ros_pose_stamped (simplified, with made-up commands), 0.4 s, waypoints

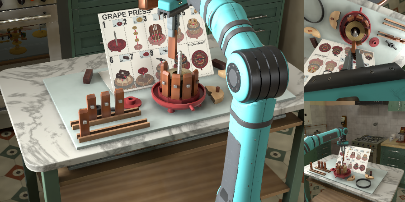R 550 -155 252, 1 0 -100, -28 96 -1, 10. Camera -651 797 914, 69 -50 -52, -58 -81 1
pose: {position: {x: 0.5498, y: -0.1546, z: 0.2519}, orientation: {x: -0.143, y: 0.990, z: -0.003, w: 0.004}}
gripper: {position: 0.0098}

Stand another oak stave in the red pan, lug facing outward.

pose: {position: {x: 0.5512, y: -0.1950, z: 0.1904}, orientation: {x: -0.332, y: 0.943, z: -0.001, w: 0.000}}
gripper: {position: 0.0000}
